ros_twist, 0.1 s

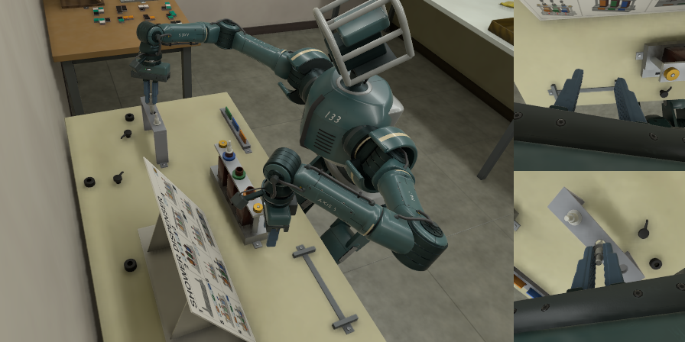R 528 -348 195, 11 18 -98, 87 -50 0, 12. L 400 291 231, 0 -1 -100, -30 -95 0, 44. Base. Camera 724 798 995, -34 -64 -69, -92 39 9

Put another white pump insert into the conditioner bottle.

right_twist: {linear: {x: -0.008, y: 0.002, z: 0.223}, angular: {x: 0.00, y: 0.00, z: 0.00}}
right_gripper: {position: 0.000}
left_twist: {linear: {x: 0.000, y: 0.000, z: 0.000}, angular: {x: 0.00, y: 0.00, z: 0.00}}
left_gripper: {position: 0.044}
cmd_vel: {linear: {x: 0.000, y: 0.000}, angular: {z: 0.00}}
